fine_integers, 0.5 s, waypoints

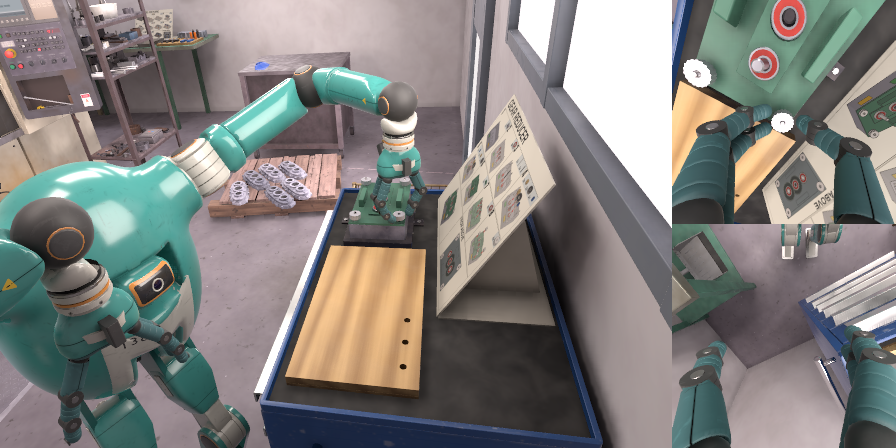R 367 -149 1074, 0 0 -100, 0 100 0, 126, tips 0 -75 146, 12 74 147, -12 74 147. L 420 445 1040, 0 0 -100, 57 82 0, 27, tips 0 22 146, 12 -21 146, -12 -21 147. Base. Camera 842 -281 1534, -54 66 -52, 80 59 -8
36712,-14941,107358,5,31398,-1,12610,0,-7490,14558,1151,7365,14673,-1151,7365,14673,42024,44521,103968,9403,29964,36,2668,0,2241,14553,1152,-2135,14631,-1151,-2140,14686,0,0,0

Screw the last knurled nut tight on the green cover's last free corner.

36705,-14939,107333,-2,31394,4,12610,0,-7487,14560,1151,7360,14675,-1152,7360,14675,41863,44479,104032,-7582,30501,33,2667,0,2174,14548,1151,-2146,14626,-1152,-2079,14677,4,2,0
